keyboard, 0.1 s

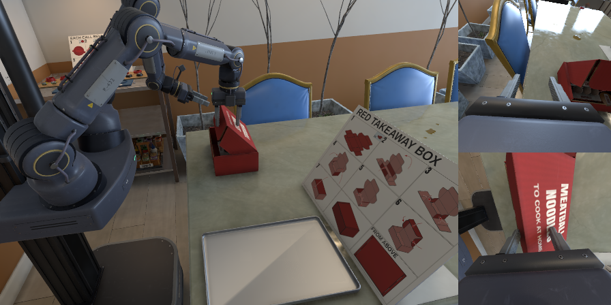R -26 408 868, -9 100 -1, 99 9 14, 62. L -125 416 1114, 85 51 14, 18 -3 -98, 60. Base. Camera 571, -3 52 85, 100 5 0

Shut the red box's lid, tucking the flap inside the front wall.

R> a6 f8 s1 i1 l5 x1
